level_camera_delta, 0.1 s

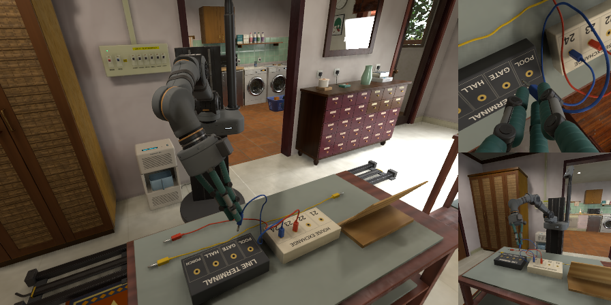R -1 374 416, 43 88 -22, 66 -13 74, 14. Base. Camera 521, -2 44 90, 100 4 0

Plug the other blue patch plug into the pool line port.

R514515485502507485486 B500500500
